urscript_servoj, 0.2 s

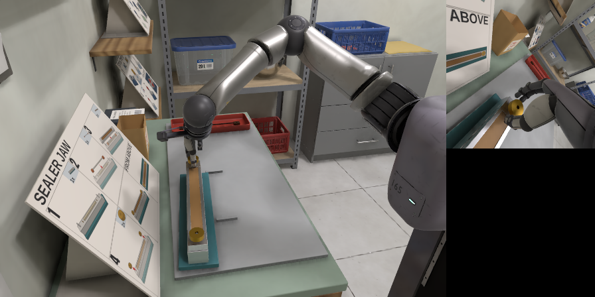R joints 134 44 31 99 87 84 -51, 497 -318 88, 0 1 -100, 5 -100 -1, 37, tips 12 14 105, 20 63 106, 5 65 105, -8 34 55. Torso joints 706. Base. Camera 525 413 544, -13 -85 -51, -99 16 -1
servoj([2.3310, 0.7669, 0.5329, 1.7359, 1.5205, 1.4637, -0.8877])
rq_move(138)
set_thumb([0.012, 0.014, 0.105])
set_index([0.020, 0.063, 0.106])
set_middle([0.005, 0.065, 0.105])
set_ring([-0.008, 0.034, 0.055])
set_torso([0.706])
set_base([0.000, 0.000, 0.0000])

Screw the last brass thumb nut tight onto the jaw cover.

servoj([2.5116, 0.9999, 0.4311, 1.9670, 1.2150, 1.1798, -1.3944])
set_thumb([0.013, 0.014, 0.105])
set_index([0.020, 0.064, 0.106])
